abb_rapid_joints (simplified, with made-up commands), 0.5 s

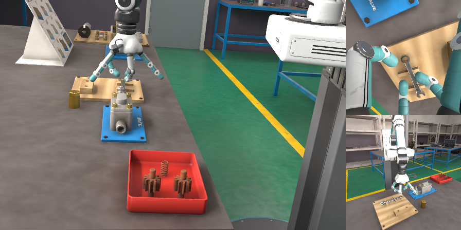R joints 7 46 100 -2 33 57, 597 -70 74, 0 -2 -100, 48 -88 2, 41, tips 0 -28 133, 113 -37 129, 17 23 133, -17 23 133, -113 -36 129. Torso joints 715. Camera 346 1198 441, 6 -94 -35, -99 -10 9
MoveAbsJ [6.9,46.5,99.9,-2.4,33.4,56.8], v10, fine, tool0;
g_MoveTo 40.6;
Set_thumb [0.0,-28.2,132.7];
Set_index [112.6,-36.8,129.3];
Set_middle [16.6,23.1,132.7];
Set_ring [-16.6,23.0,132.7];
Set_little [-112.7,-36.4,129.4];
Set_torso [715.1];

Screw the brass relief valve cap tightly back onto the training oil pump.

MoveAbsJ [7.6,44.5,100.2,0.3,35.3,50.2], v40, fine, tool0;
g_MoveTo 40.3;
Set_thumb [0.0,-28.0,132.0];
Set_index [112.7,-36.9,129.6];
Set_middle [16.8,23.2,132.6];
Set_ring [-16.4,22.8,132.6];
Set_little [-112.0,-36.4,129.3];
